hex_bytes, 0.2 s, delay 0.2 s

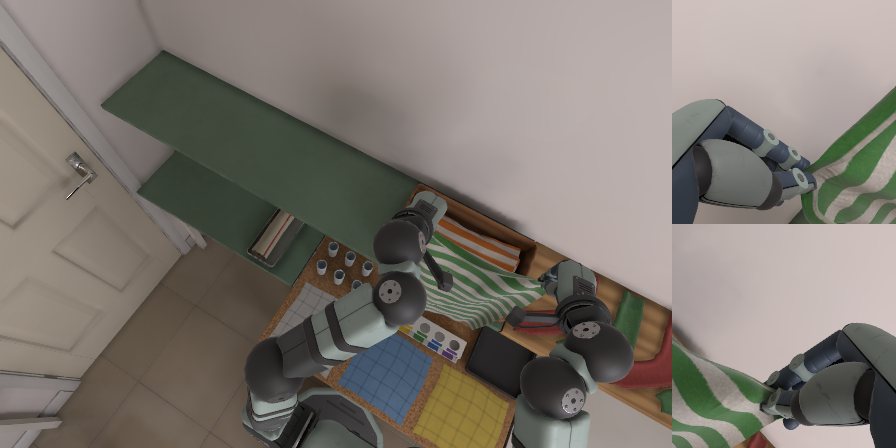R 395 615 185, 10 97 22, 44 -25 86, 0, tips 11 37 105, 18 42 105, 4 42 107, -10 38 102. L 201 627 298, 13 97 20, -55 24 -80, 0, tips 15 -32 106, 18 -43 106, 4 -36 104, -11 -38 102. Base. Camera 1431, 5 91 42, 100 -6 0

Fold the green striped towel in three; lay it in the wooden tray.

83F8027FD800800800FFF8008008008008008008008008008008008007C2807802800800800FFF8008008008008008008008008008008008008047FB7FF
